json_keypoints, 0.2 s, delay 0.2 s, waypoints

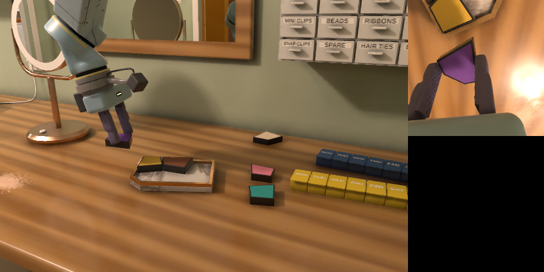R 583 91 81, 6 -27 -96, -97 -24 0, 43. Camera 100 -363 306, 82 46 -33, 48 -88 -2
{"arm": {"points": [575.7, 122.9, 196.6, 613.7, 98.2, 81.2, 553.0, 83.3, 81.3]}}

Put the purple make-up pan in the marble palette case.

{"arm": {"points": [564.7, 100.3, 196.8, 607.4, 88.1, 81.4, 556.1, 57.4, 81.1]}}
